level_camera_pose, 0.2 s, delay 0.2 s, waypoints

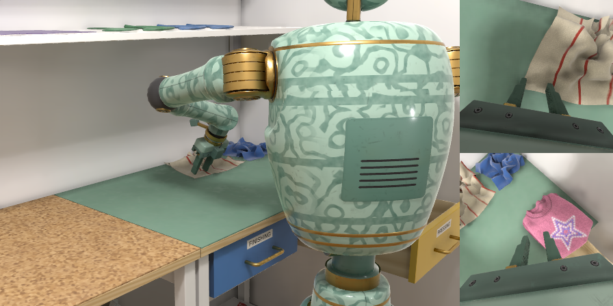R 287 347 1733, -16 86 48, 95 0 32, 29. L -95 485 1733, -37 87 33, 68 1 74, 40. Base. Camera 1312, 0 24 97, 100 0 0
R572587683484586548595500532029 L476621683463587533568501574040 B500500500

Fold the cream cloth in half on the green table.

R572587684484587547595499532029 L476623683464587533568501573040
